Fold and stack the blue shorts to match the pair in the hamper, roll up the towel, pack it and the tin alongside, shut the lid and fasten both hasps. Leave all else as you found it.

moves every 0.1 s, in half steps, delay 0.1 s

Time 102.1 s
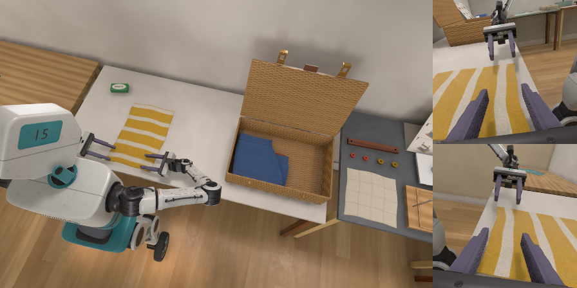C563 R409834391408531524525500597059e502765326 L367834402592531477475500403060e254774379

L502502499
hold
hold
hold
R493518506 L507516502
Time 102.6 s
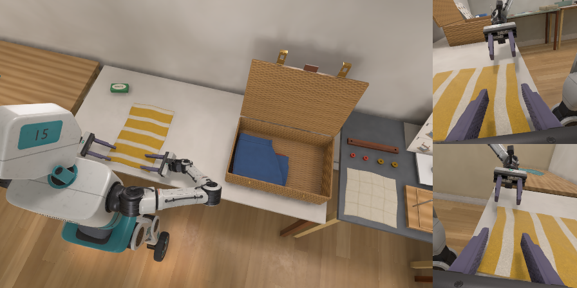C563 R410834391408531524525500597059e502765326 L367835402592531477475500403060e254774379

R489534513 L514532507
R492534515 L514534507
R494528510e489514522 L510528506
R497522503e492508517 L504522501500500500500
R501516502e496508507 L502518499
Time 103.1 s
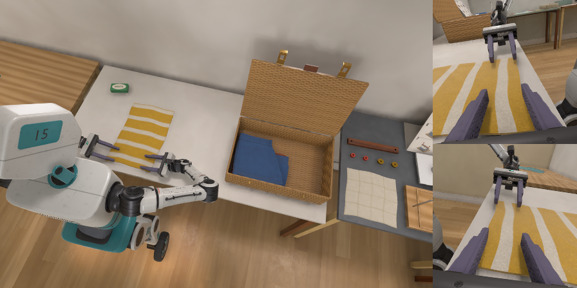C563 R407842393408530524525500597059e499769331 L370842403592531476475500403060e258779381

R502514499e497508503 L501514502
R500512500e496508501 L500510500
R500508500 L500508500
R500506500 L500508500
R500506500
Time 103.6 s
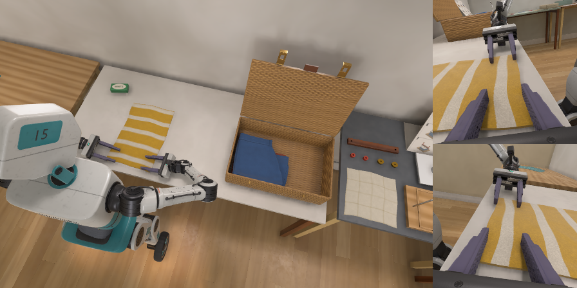C563 R408844393408530524525500597059e498771332 L370845403592530476475500403060e260781381

hold
hold
R500506500499500498490 L500506500501500502490
R500506500499500498490 L500506500501500502490
R500506500499500498490 L500506500501500502490
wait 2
R502506499499500498503
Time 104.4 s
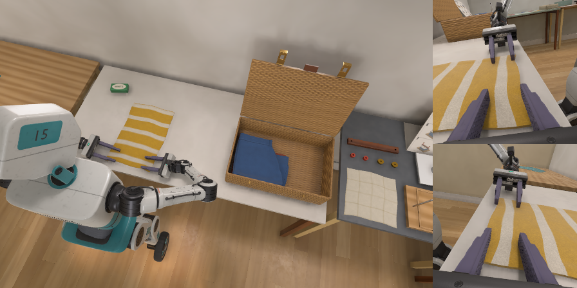C563 R407844393408530524525500597049e498772332 L370845403592530476475500403056e260781381

R502506499499500498494 L498506501501500502493
R500506500499500498490
R500506500499500498490
R502506499499500498496
R502506499499500498503
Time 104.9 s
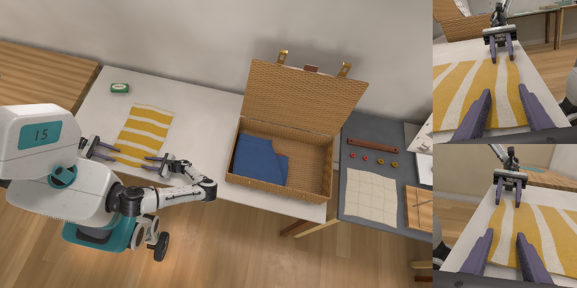C563 R407844394408530524525500597042e498772332 L370845403592530476475500403050e260781381

hold
R502506499498500499490 L498506501499500502492
R502506499498500499490
R502506499499500498490
hold
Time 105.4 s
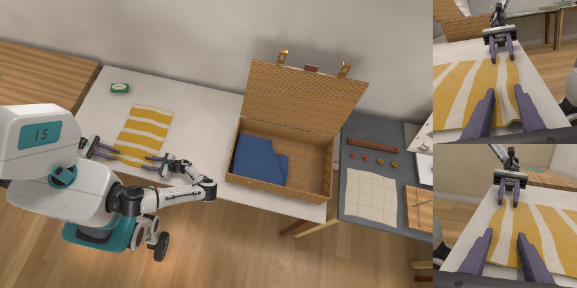C563 R407844394407530523525500597045e498772332 L370845403592530476475500403036e260781381

hold
hold
R502506499499500498493 L498506501501498502492
hold
L498506501501500502500
hold
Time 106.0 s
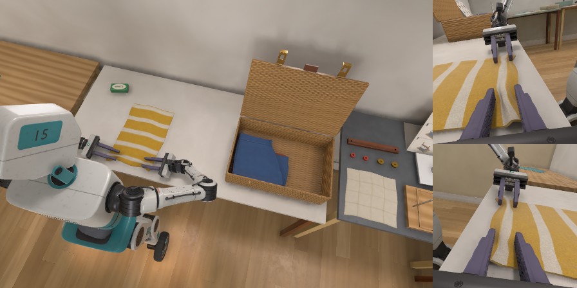C563 R407844394407530523524500597035e498772332 L370845403593530477475500403036e260781380

hold
hold
R502506499499500496492 L498506501501500502492
hold
hold
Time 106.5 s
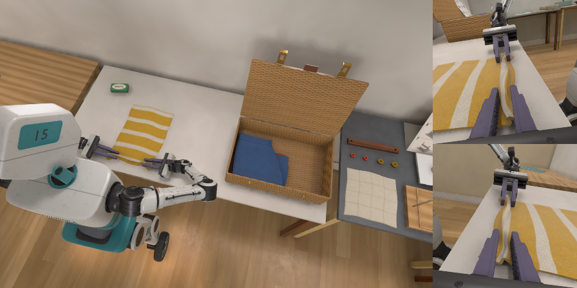C563 R407844394407530523524500597021e498771332 L370845403592530476475500403020e260781381

hold
R502506499499502498492 L498506501501500502493
hold
hold
hold
R502506499499500498495 L498508499499500502493
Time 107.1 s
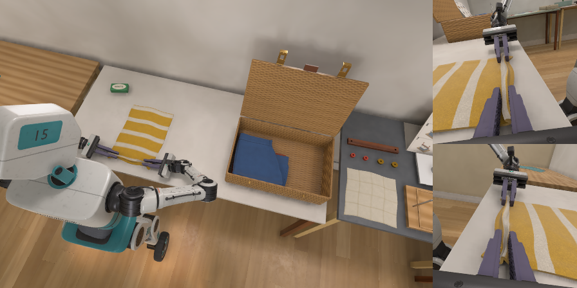C563 R407844394408530524525500597013e498771332 L370845403592530476475501403014e260781381

L498508499499500504493
hold
L498506501501500502500
hold
L498506501501500502495
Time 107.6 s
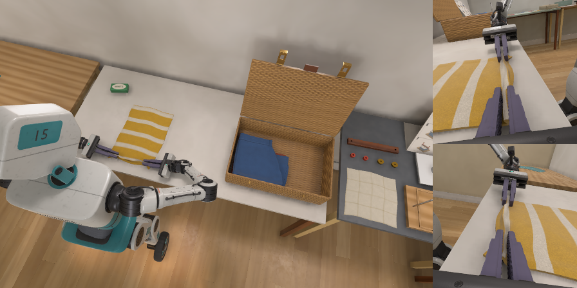C563 R407844394408530524525500597008e498771332 L370845403592530476475500403010e260781381

hold
hold
L498508501
hold
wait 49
R502498499496500499500 L498500501497498503500
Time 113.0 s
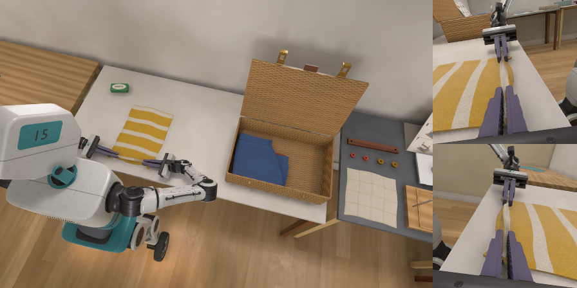C563 R407844394408530524525500597008e498771332 L370844403592530476475500403006e260781381

R502490499492500500500 L499492502493498504500
R501482502490500503500 L499484502491500505490
R501478504488500503500 L501478502488502503500
R503476503483500505500 L501474504483500505500
R503474505475500507500 L502472506475500507500
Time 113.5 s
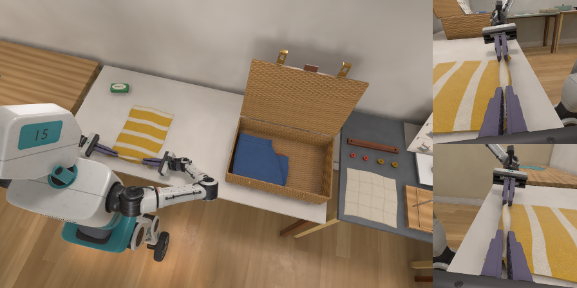C563 R408840394407531521525509596008e499769332 L370841404591531474475491404006e259779382

R502470506471498508500 L502470506471500508500e506478523
R502470508471498508500 L502470508469500508500
R502468508471500508500 L501470510471500508500
R502470508469500508500 L502470508469500508500
R503470510467500509500 L503470510467500509500
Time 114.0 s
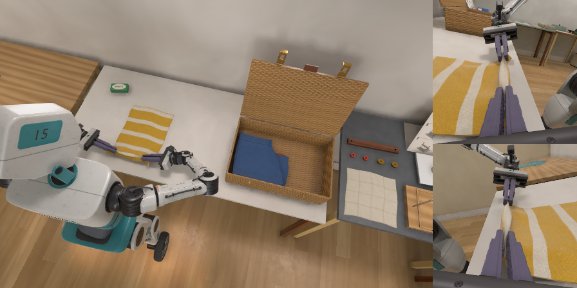C563 R408833396405529514523533591008e499764337 L371833406590529467477467409005e261774387

R503472512467500509500 L503472512465500509500
R503474512465500509500 L503474512465500509500
R504474514465500509500e492486531 L503474512465500507500
R504474514465500509500 L504474514465500507500
R504474514465500509500 L502474514463500510500
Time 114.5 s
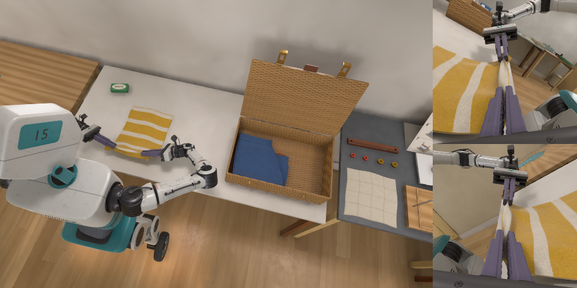C563 R409824399403523504519565574008e498760343 L371825409587523457481435426005e265772392

R504476514465500509500 L504474514463502510500
R504478515465500509500 L504476514465500509500
R504478515465500509500 L504478514465500509500
R504478514465500509500 L504480514465500509500
R503480512463500510500 L504480514463500510500e524496519
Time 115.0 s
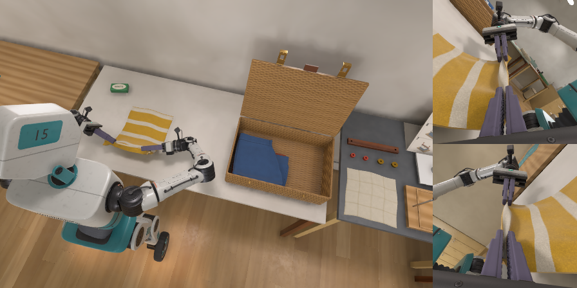C563 R410819403401516498513585551008e495759349 L372819412586516451487415450005e270771397

R505482511463500510500 L504480514463500510500e523494517
R504480514463500510500 L504480514463500510500
R504480514465500509500 L502482514463500510500
R504482514465500509500 L502482514463500510500
R504482514464500512500 L504482514463500510500
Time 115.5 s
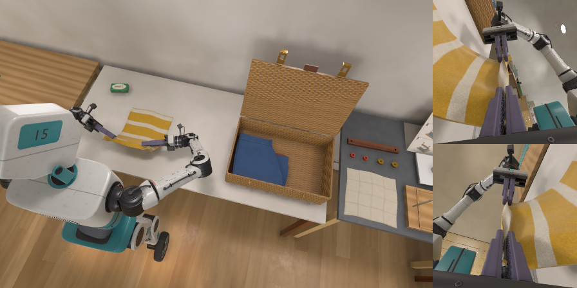C563 R411812407400505494504599515008e491760355 L373813417585505447496401485005e276771401

R504482514464500512500e486504516 L503482512463500510500
R503484512463500510500e488502516 L504484514463500510500
R504484514463500510500e489504511 L504484514463500508500
R503484512463500510500e490506511 L503484512463500508500
R505486511463500510500 L503486512463500510500
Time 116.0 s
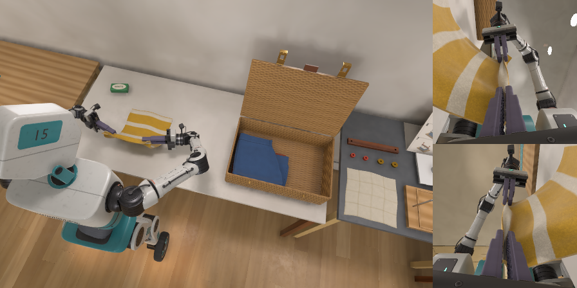C563 R412808410400493494495598480008e488762359 L374808420584493447505402520004e281772403

R503486512465500509500 L503488512463500510500
R503488512465500509500 L503488510463500510500
R503490510463500510500 L501488510463500510500
R503492510463500510500 L503490510463500510500
R505492509463500510500 L503492510463500510500
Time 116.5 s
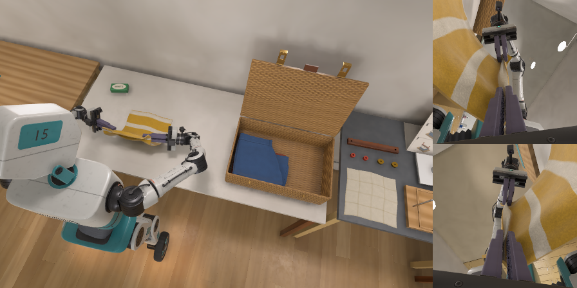C563 R413804413401483498487584448008e486764360 L375805423586483451514416552004e284774403

R505490509463500510500 L503492510463500510500
R502490508463500510500e499500502 L501492510463500510500e498496501
R502492508464500512500e497498503 L500492508463500510500
R502492508466500511500 L501490510463498510500
R502492508465500509500 L503492510463498510500
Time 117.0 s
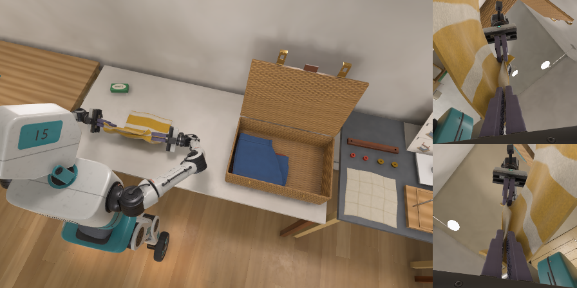C563 R413802416403475506480559422008e485764361 L376802426588475458520440578004e284774403

R502494508463500510500e510508483 L502494508463500510500
R504494507463500510500e511508480 L502494506463500510500
R504494507463500510500 L502494506463500508500
R502494508463500510500 L500494508463500508500
R502498508463500510500 L500496508463500510500
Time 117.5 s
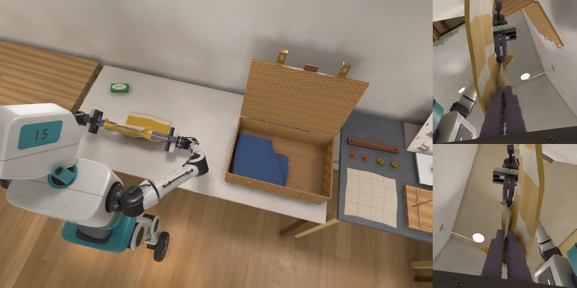C563 R414800418406470514476531408007e487765358 L376800428590471467523469592004e281774402

R503496505465500509500 L502496506463500510500
R503496505467500509500 L502498506465500509500
R501498504479500506500 L501500504479500506500
hold
hold
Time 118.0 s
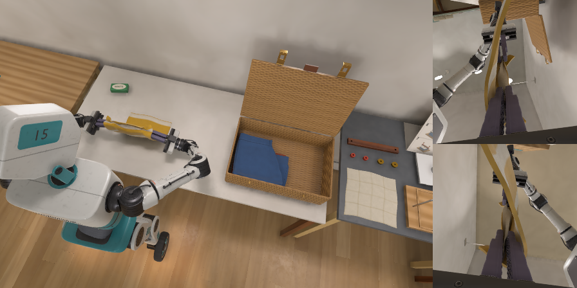C563 R414800419408469524475500403007e489764355 L377800429592469477525500597004e277773401

hold
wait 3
R499500498486500504500 L499500498485500504500
R499502498471500508500 L499502498471500508500
R501504498467500509500 L498502499465500509500
R501504498467500509500e513498480 L498504499465500509500
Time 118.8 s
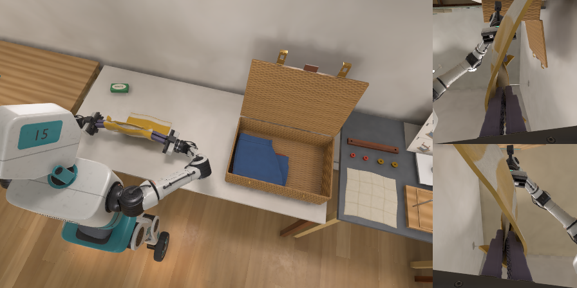C563 R414800419409469528476486404007e490764354 L377800429593469481525514596004e275772400

R499506498467500509500 L499506496467500509500
R499506496467500509500 L498508494467500509500e484488496
R500508494467500509500 L497508497467500509500e484486496
R500508494467500509500 L499508496467500509500e484488496
R498510494467500509500e514500474 L498508494465500509500
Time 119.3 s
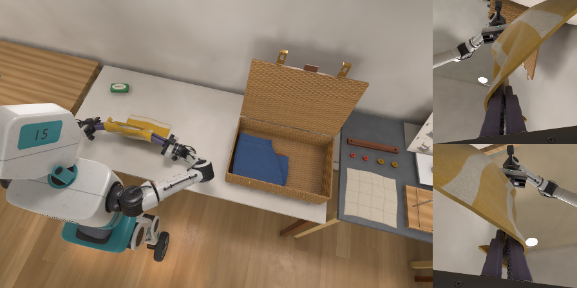C563 R414802418411472537478455413007e493763350 L376802428596473490522545587004e271770398

R498510492467500509500 L496510493465500509500
R500510492467500509500 L496512493467500509500
R498510494467500509500 L498512494467500509500
R498512492467500509500 L498510494467500509500
R498512492467500509500 L498512492467500509500
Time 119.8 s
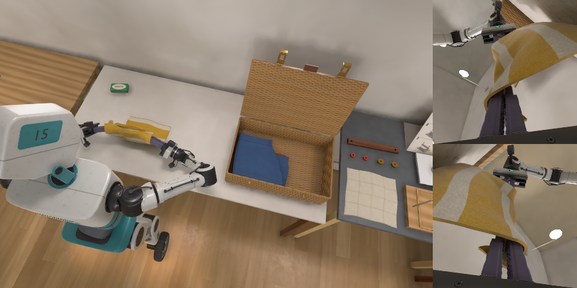C563 R413804417413478544482431430007e496762345 L376804426597478497518569570004e266767396

R500512492467500509500e510498477 L497512490467500509500
R500514492467500509500 L496512493467500509500
R497514490467500509500 L497514490467500509500
R497516490467500509500 L497516490467500509500
R497518488467500509500 L495518489465500509500
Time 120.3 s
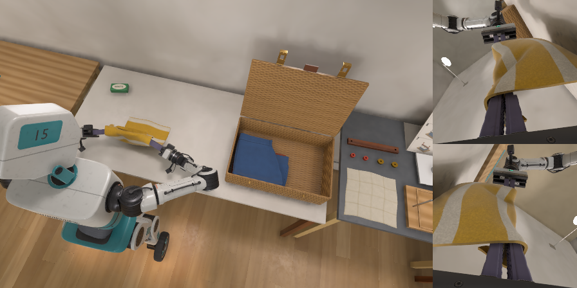C563 R413808414415486551489410458007e499760340 L375808424599487504510590542004e263764395

R498520486467500509500e507498481 L494520487465500509500
R498522484467500509500e507498481 L496522485467500509500
R496524485467500509500e505498488 L496524485467500509500
R496524485467500509500 L494524485467500509500
R497526482467500509500 L494526485467500509500
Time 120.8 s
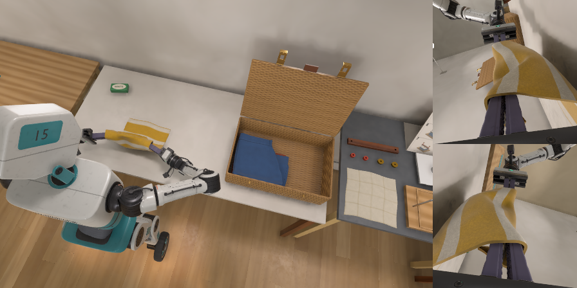C563 R412814410416496554497401489007e500760337 L374814420600497506503599511004e260762393

R497526482467500509500e503502487 L495526483467500509500e501490504
R496526485467500509500e503502487 L495526483467500509500
R496524485467500509500 L496524485465500509500e498496499
R498524484469500508500 L496524485465500509500e495502495
R498524486469500506495e502500491 L496524486469500508500e495500497
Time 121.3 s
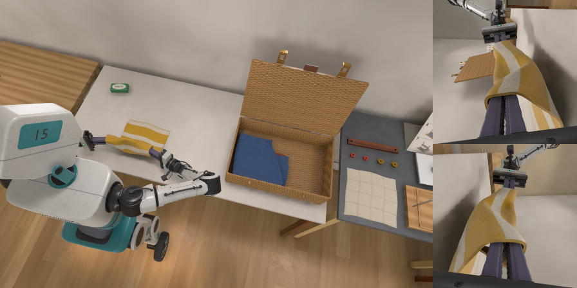C563 R411821405416506553506402520007e501759335 L373821415600506506495598480004e260760393

R496522486471500506500e502502491 L494524487471500508500
R496524486471500508500e501502496 L494524487471500508500
R496526486471500508500e501504496 L497524488472500510500e497502497
R499524488471500508500 L496524486470500510500e497502497
R498522486471500506500 L494524487469498508500e503496503
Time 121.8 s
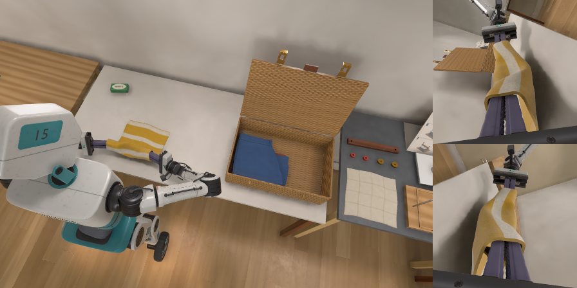C563 R410827402415514551511411544004e501760333 L372827412599514503489589456004e259760393

R497522488471502506500 L497522488471498508500
R497522488471502508500 L497524488472500510500
R499522490471500508500 L497522490472500510500
R500520492471500506500 L496520493471500508500
R498520492474502505500 L496520493475498509500
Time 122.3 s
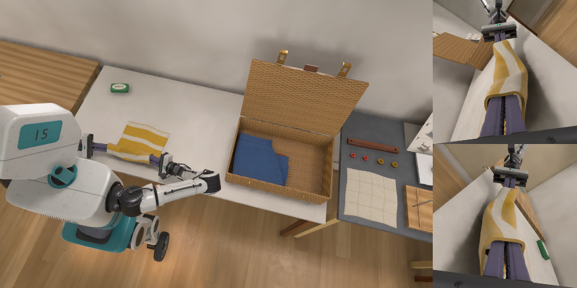C563 R409834399414522545518429568004e501759336 L371834408597523498482570431004e261759395

R498518492478502504500 L498518492479498508500
R500516492480502503500 L498516492481498507500
R498516494480500503500 L497516495481500507500
R498516494480500503500 L497516495481500507500
R500516494480502501500 L498514494481498507500
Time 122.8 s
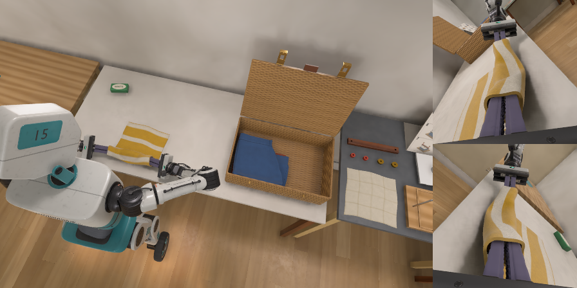C563 R408838397413528541521445581004e500758340 L371839407596528494479555419004e264758398

R501514496480502501500 L499514496481498507500
R501512496482502503500 L497512497484500509500
R501508498488500501500 L498508499489500505500
hold
hold
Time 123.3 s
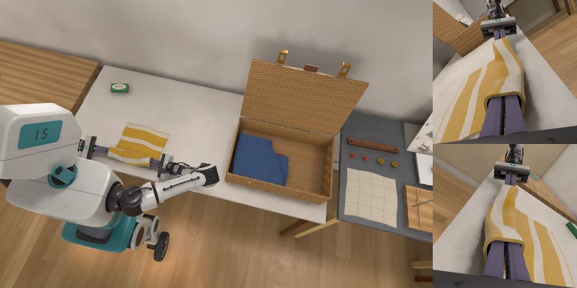C563 R408841396413532538522457588004e498757343 L371841406594532491477542412004e267757401

hold
hold
hold
R500500500500500500510
R502500499500500500505
R502502499500500500508
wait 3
R504498499
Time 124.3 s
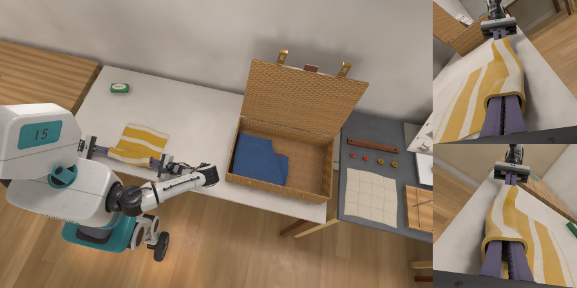C563 R408841396413532538522457588010e498757344 L371841406594532491477542412004e267757401

R509496495
R514494492
R522492490
R526490489
R528490488503500497500
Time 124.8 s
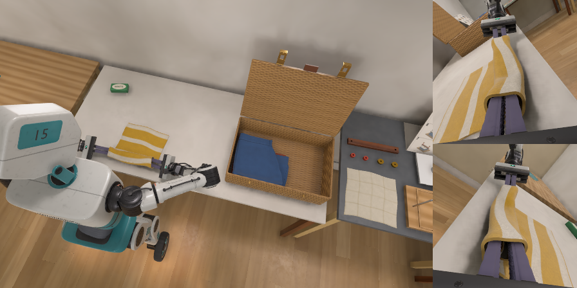C563 R411840394413532538522457588012e500755342 L371841406594532491478542412004e267757401

R527488486507498496500
R527488486509496495500
R528488488512496497500e511492470
R527490486513494494500e511496464
R527490486515494494500e510494466
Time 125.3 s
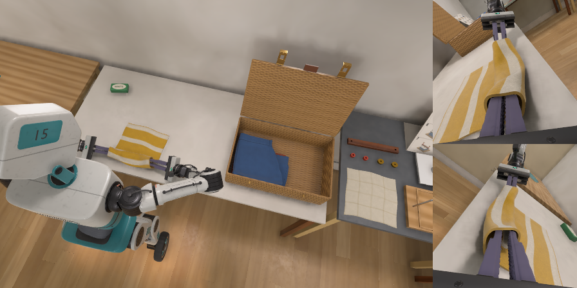C563 R418837391414533538519452586012e503751335 L370841406594532491477542412004e267757401

R526488489515494494500e508498467
R526490489515494494500e507498465
R526492489515494494500e506500467
R518494491513494494500e504498476
Re502500485
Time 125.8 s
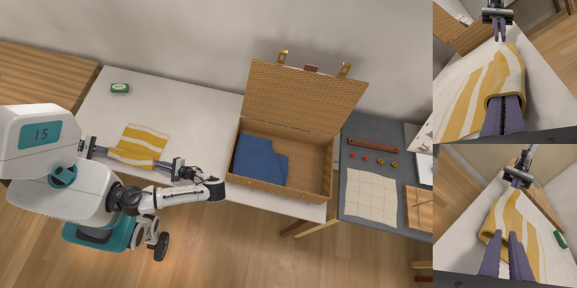C563 R427834388413532538511438578012e505750325 L370841406594532491477542412004e267757401

R502500499
hold
R501500502
R499498502503496497500
R499496502508490492500
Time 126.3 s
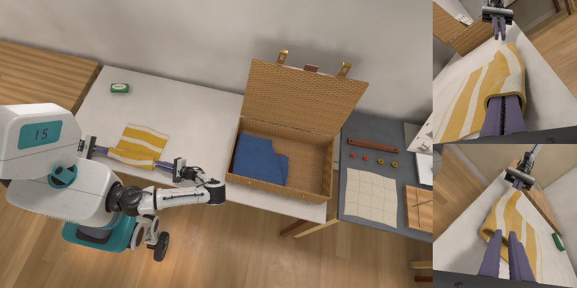C563 R428834387413532538509436576012e505751323 L371841406594532491477542412004e267757401

R499494504511484489500
R499494504513482488500
R499494502515482488500
R499494502515482488500
R499494504513484488500
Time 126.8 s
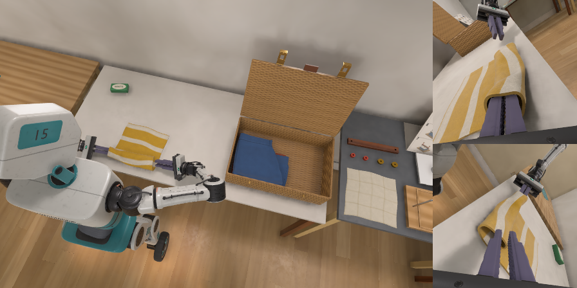C563 R428833388412537529492428568012e505748326 L371841406594532491477542412004e267757401

R499494504513484488500
R499494502529478486500
R498498501555468481500
R500500500573464478500
R502500499579462479500
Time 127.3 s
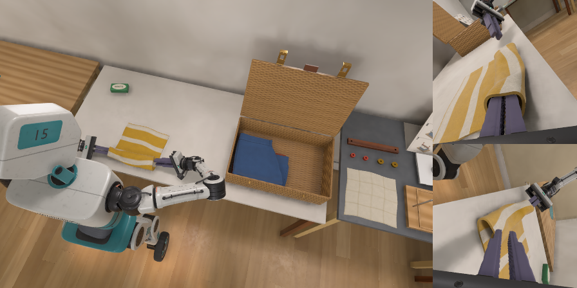C563 R427831389412542522469414542012e505747327 L370841406594532491477542412004e267757401

R500500500581462478500
R500500500581462478500
R500500500579460479500
R500500500579460479500
R500500500579462479500
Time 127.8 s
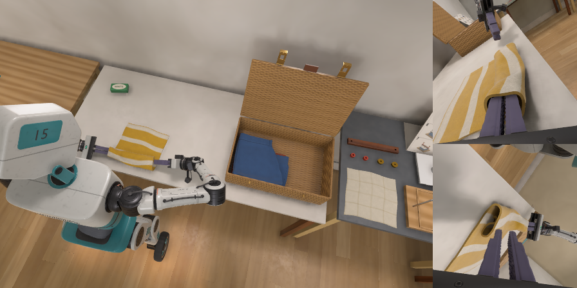C563 R427831389412543522452422459012e505750323 L370841406594532491477542412004e267757401

R500500500579462479500
R500500500581462478500
R500500500581462478500
R500500500579460479500
R500500500579460479500
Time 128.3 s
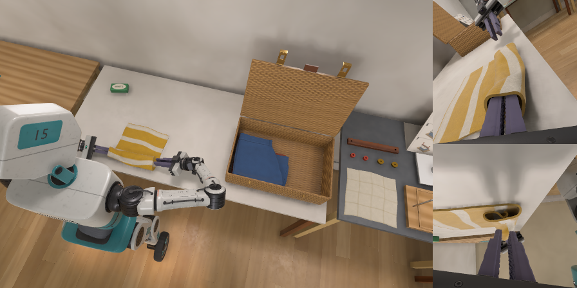C563 R427831389412542523469486406012e505753320 L371841406594532491477542412004e267757401

R500500500579462479500
R500500500580462481500
R500500500581462478500
R500500500581462478500
R500500500579462479500
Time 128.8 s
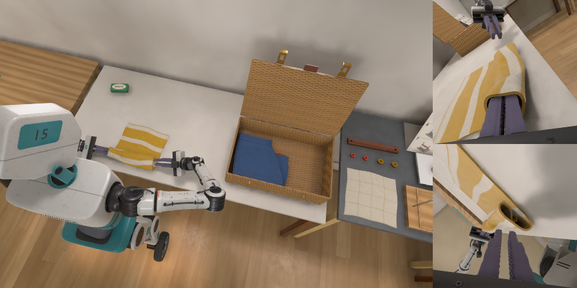C563 R427831389412542522504553415012e505756318 L370841406594532491477542412004e267757401

R500500500579460479500e499504498
R500500500581460478500
R500500500581462478500
R500500500579462479500
R500500500579460479500
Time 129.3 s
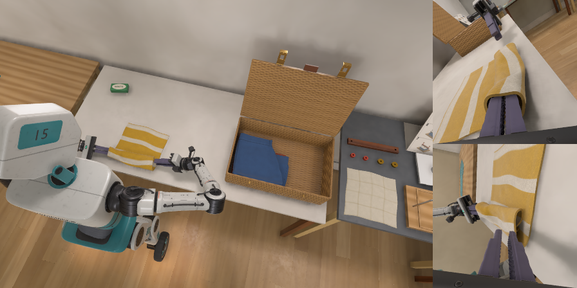C563 R427831389412543522540590483012e505757316 L371841406594532491477542412004e267757401

R500500500579460479500
R498500501580462481500
R498500501582462480500e500502500
R500500500581460478500
R502500501581460478500
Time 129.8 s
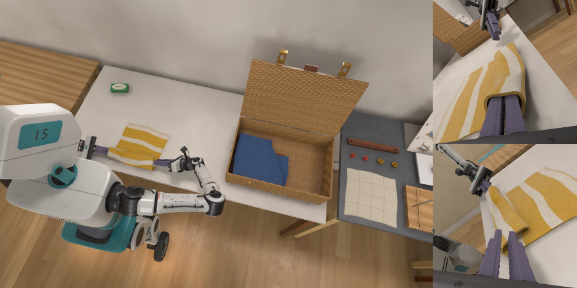C563 R427831389412542523545557569012e505759315 L371841406594532491477542412004e267757401

R500500500579462479500
R494500502562470485519
R487502506529486494500
R482504509507496502539
R477504508501500504500
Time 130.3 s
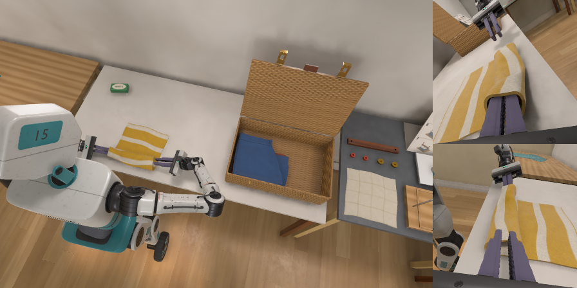C563 R426831390412541523525500597012e504761315 L370841406594532491477542412004e267757400

R477506508501502504540
R475508509501500504524
R473510509502500506525
R473512509
R471514508502500506500
